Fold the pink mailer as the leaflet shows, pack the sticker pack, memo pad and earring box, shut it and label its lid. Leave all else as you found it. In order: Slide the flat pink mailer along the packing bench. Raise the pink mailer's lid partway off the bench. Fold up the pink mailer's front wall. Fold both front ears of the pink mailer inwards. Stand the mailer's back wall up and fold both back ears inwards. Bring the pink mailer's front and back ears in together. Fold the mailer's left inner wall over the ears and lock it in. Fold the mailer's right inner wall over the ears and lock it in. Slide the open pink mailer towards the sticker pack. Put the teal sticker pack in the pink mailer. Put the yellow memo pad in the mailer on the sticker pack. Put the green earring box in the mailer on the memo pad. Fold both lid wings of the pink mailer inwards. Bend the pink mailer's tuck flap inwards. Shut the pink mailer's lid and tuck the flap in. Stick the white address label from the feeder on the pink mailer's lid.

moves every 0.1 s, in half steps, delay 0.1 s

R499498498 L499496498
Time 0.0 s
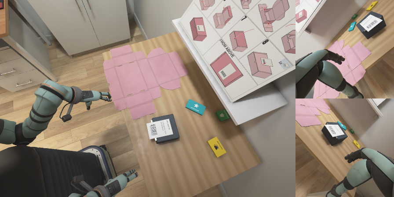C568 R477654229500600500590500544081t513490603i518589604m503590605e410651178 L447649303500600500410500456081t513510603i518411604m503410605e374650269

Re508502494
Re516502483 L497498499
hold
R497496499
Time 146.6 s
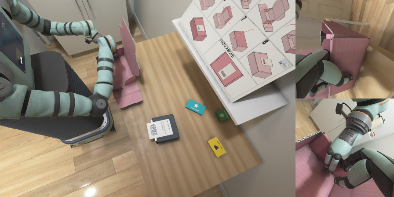C568 R452673394523597510466499594024t512520604i518556605m503556604e449638297 L447684400556580522464500593008t513470604i518449605m504450605e347659428

Ri500504500m500503501 Lt500501499i500497500m500496500
Lt500508500i500494500m500494500
Rm500502501 Lt500509500
Lt500509501
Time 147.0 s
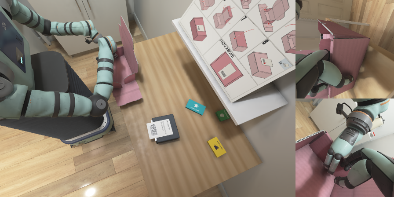C568 R452673394523597510466498594027t512520604i518560605m503559605e449638296 L447684400556580522464500593015t513473604i518445605m503445605e347659428

Rm500501501 Lt500504501
Lt500501501i500499501
Ri501500500m500500501 Lt500494500i500503500m500504500
Lt500493500
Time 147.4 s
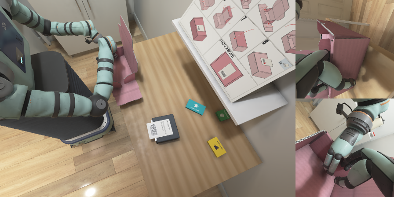C568 R452673394523597510466498594028t512520604i518561605m503560605e449638296 L447684400556580522464500593027t513481605i518442605m503442605e347659428

Ri500499500m500499501 Li500505500m500504500
Lt500495500i500504500m500504500
Lt500495500m500504501
Rm501500501 Lt500495500i500504500m500504500
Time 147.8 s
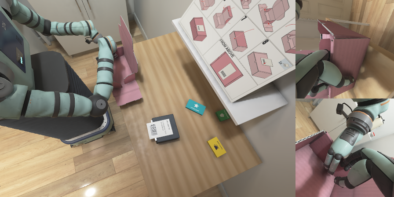C568 R452673394523597510466498594027t512520604i518559605m503559605e449638296 L447684400556580522464500593015t513474605i518446605m503447605e347659428

Lt500495500i500504500m500505500
Ri499500500 Lt500500499i500504501m500506500
Ri499500500 Lt500501499i500505500m500505500
Ri500500501 Li500506500m500500499
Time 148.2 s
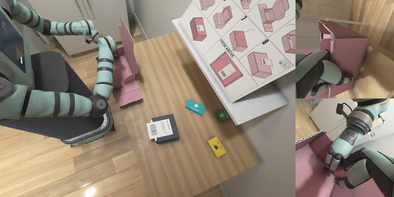C568 R452673394523597510466498594026t512520604i518559605m503558605e449638296 L447684400556580522464500593008t513472605i518450605m503452606e347659428

Ri501500500 Li500507499m500499499
Lt500493498i500505498m500504498
Lt502480493i499512494m500508497
Lt503471486i498518490m501511495
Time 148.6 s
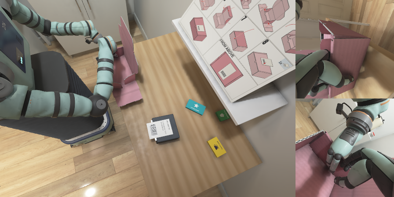C568 R452673394523597510466498594026t512520604i518558605m504558605e449638296 L447684399556580522464500593007t513473604i518453606m503453605e347659428

Lt504470485i498520489m501511495
Rm500502501
hold
Ri499501500
Li499519490m500511494
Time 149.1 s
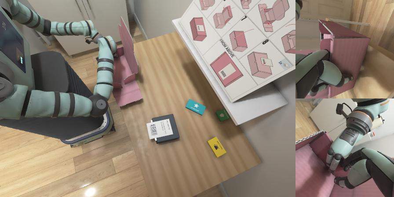C568 R452673394523597510466498594026t512520604i518558605m503558605e449638296 L447684400556580522464500593003t513470604i517454605m504454605e347659428

hold
hold
hold
R499492498i501500500
R499478498m501502500
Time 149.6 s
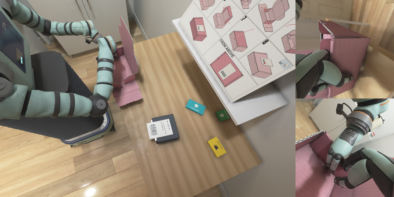C568 R452673394523597510466498594026t512520604i517559605m503558606e449638296 L447684400556580521464500593003t513470604i517454605m504455605e347659428

R500468500
R499466498m500500499
R496476497
Rm499499500
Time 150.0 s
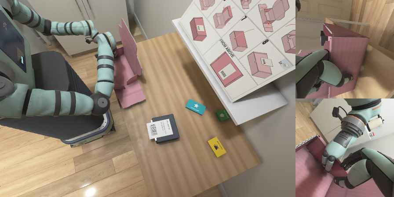C568 R452668394523597509466500594027t512520604i518559605m504560606e451636297 L448684400556580522464500593003t513470604i517454605m504454605e347659428

R499496498
hold
R500498500 Lt503474488i499517492
R496506506 L499500498t502480492i499513494m500509496
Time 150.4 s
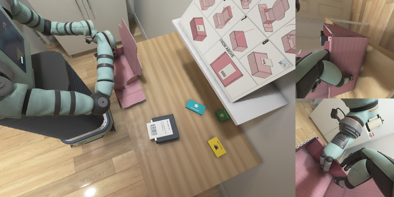C568 R452667394523597509466500594027t512520604i518559605m503559605e451635297 L448684400556580522464500593003t513470604i517454605m504454605e347659428

R493512512 Lt501484494i499510495m500507496
R494514510 L497502499t501487496i500509497m500506497
R497514504 L499504498t502489496i501508497
R499514498 Lt502491498i501507498m501505498
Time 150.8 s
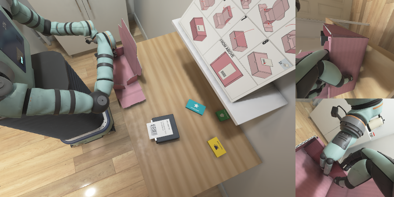C568 R451670396523597509466500594027t512520604i518559605m503559605e450636299 L447684400556580522464500593004t512471604i517453605m503454605e347659428

R501518493 Lt501493498i500504498m501504498
R503524492i500501501 Lt500497499i500501499m500501499
R503528492 Lt500500499i500499500m499500500
R503528492 Lt501501500i499499500m499499500
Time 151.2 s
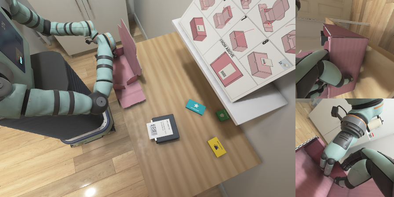C568 R451671396522597511466497594026t512520604i517558604m503559605e449637298 L447684399556580522464500593006t511472604i518453605m503453605e347659428

R505528493i501502502 Lt501501500i500498500m500498500
Lt501502500i500497500m500497500
Lt500505500i500493500m500493500
Ri503503502 Lt501508500i500490500m500490500
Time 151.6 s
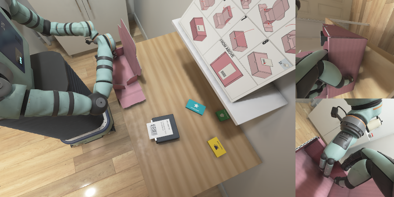C568 R451671396522597511466497594026t512520604i516557604m503559605e449637298 L447685399556580522464500593011t512474604i518450605m502451605e347659428

Lt501506500i500492500m501492500
Lm501495500
Ri503503503
hold
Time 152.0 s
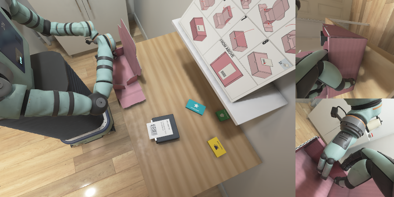C568 R451671396522597512466496594026t512520604i517558604m503559605e449637298 L447685399556580522464500593026t513480604i518441605m503442605e347659428

Ri504504503 Lt500500501
L503498501
L504498503
Ri504505501
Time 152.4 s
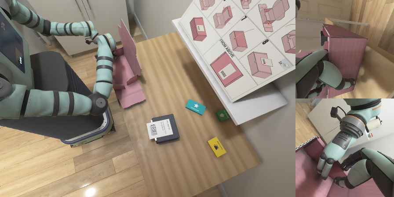C568 R451670396522597512466496594026t512520604i517557606m503559605e449637298 L447685399556580522464500593027t513480605i518441605m503441605e347659428

hold
hold
R502506495i504505501
R504482489i504506501 Lt500496500i500503500m500503500
R508466470495500498500 L500494500t500494500i500505500m500505500
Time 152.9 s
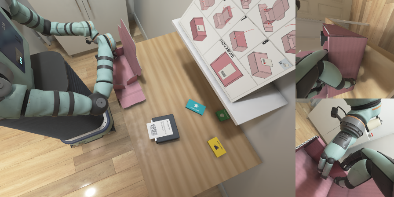C568 R452670395522597511467497594027t512520604i519560606m503559605e450637298 L448685400556580522464500593026t513480605i518441605m503441605e347659428

R513460445i498499499 L496490497t500494500i500505500m500505500
R518470422500502500500i497496499e512492432 L496492495t500494500i500505500m500505500
R525480408501508502500t500497500i497499499m500503500e505498418 Lt500494500i500505500m500505500
R527486414503516505500t500492500i498506500m500508500e498500417 Lt500494500i500505500m500505500
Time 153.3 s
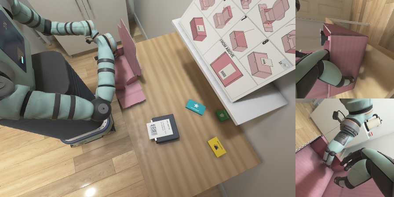C568 R455664385523597509467499595028t512520604i520561606m503559605e453634288 L448684400556580522464500593015t513474605i518446605m503447605e347659428

R524492424503526507500t500486500i499512500m500513500e488504424 Lt500494500i500505500m500506500
R522496434505536511500t500483500i500516500m500517500 Lt500500499i500506500m500506500
R518498440508542512500t500481500i500518500m500518500 Lt501492497i500505498m500502498
R515498444508544512500t501483499i500517499m500518500 Lt502480492i499511495m501505497
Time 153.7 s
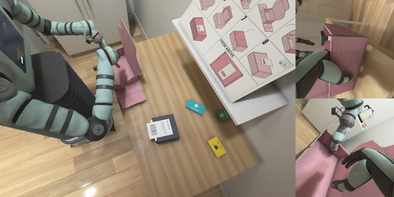C568 R461662368519598508486494599051t512508605i518571606m503571606e451635270 L448684400556580522464500593007t513471605i518451606m503452606e347659428

R515498444508546512500t500487498 Lt504468485i499516492m501507495
R517498443508546512500i500506498 L496498497502504499500t504468483i499519490m501509495
R517500443508544512500 L496498495502508499500m500510495
R517500443508544512500t500499500 L493498495500510500500
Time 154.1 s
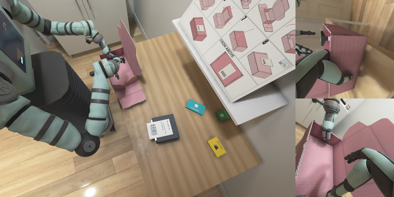C568 R464662355513599509522488597081t513491603i518588605m503589606e444638258 L448684400556580521465500594003t514468604i520452605m504452605e347659429

R518498445508546512500 L493496495500510500500t503470484i499520490
R518498445508546512500i500503499e461514465 L495496494500510500500
R515498448508542512500e461514470 L495498494500510500500
R507498468505524506500 L493498495500510500500
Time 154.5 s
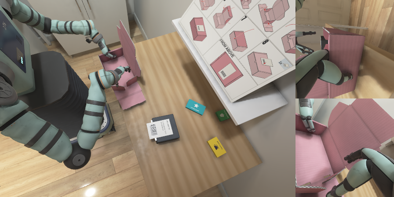C568 R468662342507599513555486582081t513490603i518586605m503589606e436640248 L447684398558580517472500596003t513467604i517451605m503452605e348657431

R499500489501508502500 L494498496500508500500
L496498497
hold
hold
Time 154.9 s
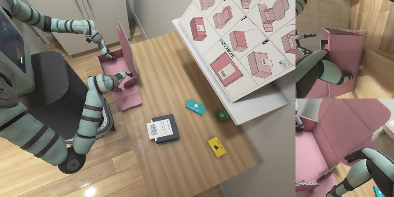C568 R470662338505599514565486575081t513490603i518588605m503589606e433641246 L446684397558580514477499597003t513467604i517451605m503452605e348656433

hold
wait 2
R498496501 L496498500
hold
hold
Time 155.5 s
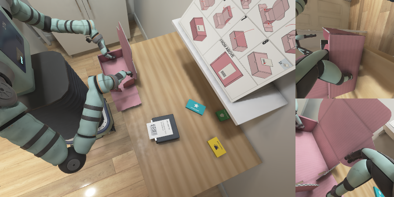C568 R470662339505599514565486575081t513490603i518588605m503589606e433641246 L446684397558580514477500597003t513467604i517451605m503452605e348656433

L497496499
hold
R496498500500502500500 L497498499500502500500
R486502494501512502500 L497498499500504500500t502471485
R477506484500524504500 L496496500500504500500
R473504482500530504500 L493496499500506500500
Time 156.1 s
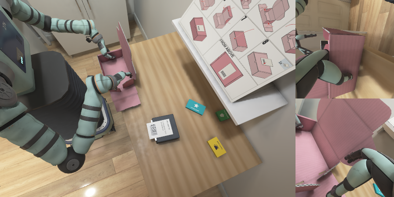C568 R468663337505599514570487571081t513490603i518588605m503589606e431642246 L445684397558580513479500598003t513467604i517451605m503452605e348656433

R472506483500532504500 L493498499500506500500
R472506483500530504500 L496498500500506500500
R473506482500530504500 L496498500499506498500
R473506482500530504500 L496496500499506498500
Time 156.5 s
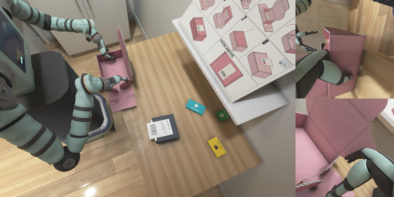C568 R462665333504599513585489552081t513490603i518588605m503589606e424648247 L444684397559580510483500599003t513468604i517451605m503452605e348655435

R474506483497528504500 L496496500500504500500
R483502488499518503500
hold
hold
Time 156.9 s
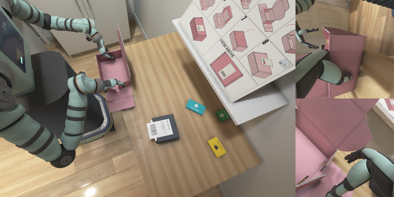C568 R458666330504599513593492537081t513490603i518588605m503589606e417653249 L444684397559580509485500599003t513468604i517451605m503452605e347655436

hold
hold
R502538508498508501500 Lt501477490i500516493m501508496
R503574516498516501500 Lt500492497i500506498m501503499
R502564513500514500500e482516513 Lt500501500i499499500m500499500
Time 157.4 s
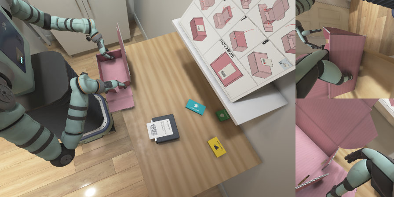C568 R458672332504599512594493533081t513490603i518588604m503589606e416654250 L444684397559580509485500599004t513468604i519451605m503452605e348655436

R499536507500508500500e494506505 Li498499500m500498500
R499516503500504500500 Lt500501500i499498500m499498500
L497494499t500501500i500498500m500498500
L492484497t500506500i500494500m500495500e498500501
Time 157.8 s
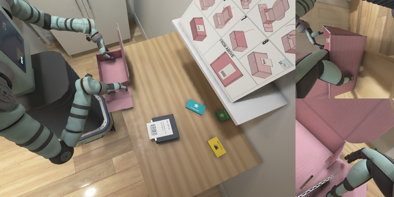C568 R459680333504599511596493528081t513490603i518588604m503589606e413656252 L444684397559580509485500599009t513470605i517449606m502450605e348655436

L488468497t500513499i500488499m500490499e498498505
L484448494t500513500i500489500m500489500e498490514
L481436493t500502500i500501500m501500500e503484521
L486440489498498505500t500502500i501500500m501498500e517484521
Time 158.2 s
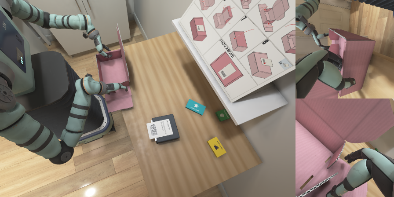C568 R459680333504599511596493528081t513490603i518588604m503589606e413656252 L441676396559580509485500599030t513482604i517438605m503440605e347654437

L495450480495496513500t500506500i500495500m501494500e537486518
L512466470492492526500t500509500i500491500m500490500e564486509
L525482464490486534500
L531488458488484539500m500496500
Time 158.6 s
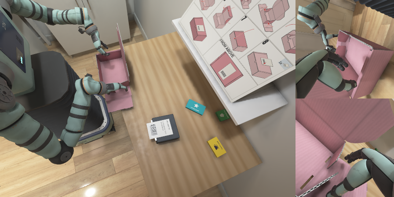C568 R459680333504599511596493528081t513490603i518588604m503589606e413656252 L442667391547588508480502598040t513487605i517434605m503434605e355650441

L531490458486484540500
L528496462487484537500
L524510466489486532500
L516540477492492521500
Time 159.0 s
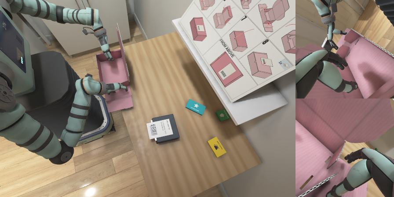C568 R459680333504599511596493528081t513490603i518588604m503589606e413656252 L448667382518598503467503594044t513489605i517432605m503432605e373646439

L507566488496496511500e497526466
L500570496e483532468
L497558499e482524477
L498544501
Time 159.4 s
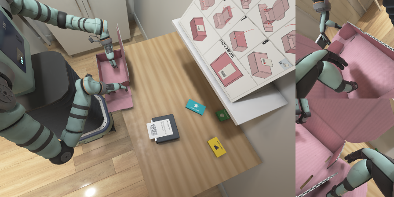C568 R459680333504599511596493528081t513490603i518588604m503589606e413656252 L449681380510599501464503593044t513489605i517432605m503432605e375650433

R497496504 L498532501
R491498527 L497526499
R483500552 L497524499
R479500563 L498516501
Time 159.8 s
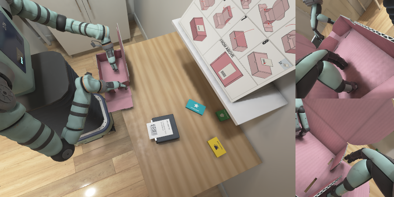C568 R458680337504599511596493528081t513490603i518588604m503589606e413657255 L449688379511599501464503593045t513490604i517432605m503432605e373652430

R480500565e502520565
R483500566e503516563
R482500560t502499500e498512556
R479498539t503499500e493508537 Li501499500
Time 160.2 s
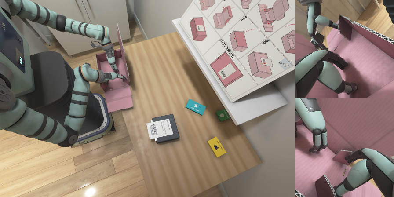C568 R453681351504599511596493528081t511490603i517588605m503589606e412662269 L449688379511599502464502593046t512490604i517433605m503432605e373652430

R483498519e493504517
R501498511i501502499e503500510
R519498507t502498499e512498507 Lt501499501
R526498508i501503499e517496507
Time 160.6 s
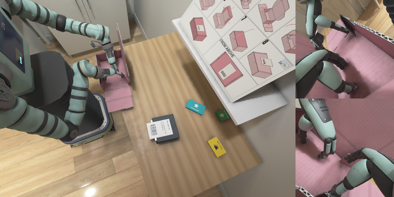C568 R452681356504599511596493528081t513490603i518587605m503589606e412663275 L449688379511599502464502593045t512490604i518432605m503432605e373652430

R523496502i500503499m500501499e517496503
R508492480i500502499e502496481
R495490453t501499500m500504499e489498459
R498486435t500499500m500503499e487492440 Lt501499501
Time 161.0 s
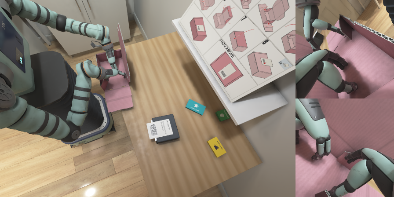C568 R455680353504599511596493528081t514489603i518589604m503588605e414662274 L449688379510599502464501593045t513489604i518432605m503432605e373652430

R508482423m500501500e491486431 Li499500500
R514476422t500500499e495480429
R516472426t499501500e498478435
R512464437e499480447 Lt502498500
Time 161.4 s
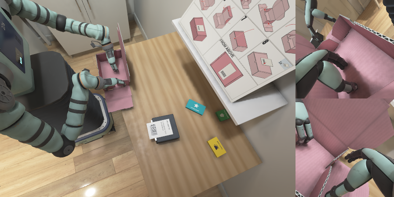C568 R456676336504599512596493528081t514489603i518589604m503590605e412659259 L449688379510599503464501593046t512490605i517432605m503432605e373652430

R508460452e501484464
R503474474
R501490493t499500500
hold
